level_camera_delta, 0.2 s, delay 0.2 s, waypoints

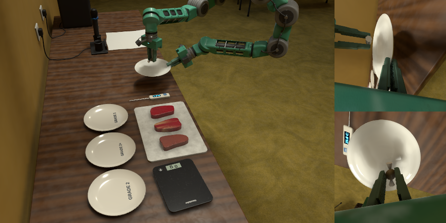R -78 795 1509, 0 100 0, -76 0 65, 22. L 1 831 1510, -88 43 -22, 41 90 11, 4. Base. Camera 924, 0 60 80, 100 -1 0

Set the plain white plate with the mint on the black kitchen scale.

R504502482499500500496 L499498500500500501496 B501501500
